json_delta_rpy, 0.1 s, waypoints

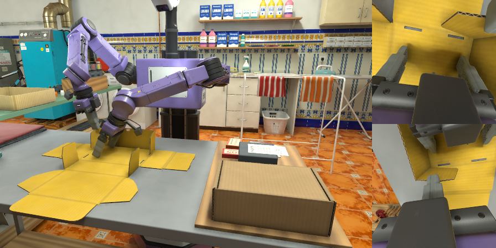R 464 -195 893, -18 14 -97, 98 -1 -18, 0. L 510 -136 820, 0 -48 -88, -100 0 0, 94. Base. Camera 1299 374 1166, -94 -22 -27, -23 97 0

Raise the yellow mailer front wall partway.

{"right": {"position": {"x": 54.0, "y": -0.8, "z": 13.7}, "rotation": {"roll": -0.2, "pitch": -7.7, "yaw": 0.1}}, "left": {"position": {"x": 0.1, "y": -0.1, "z": -9.7}, "rotation": {"roll": 0.6, "pitch": -0.1, "yaw": 0.4}}, "base": {"forward": 0.1, "left": 0.0, "turn_left": -0.1}}
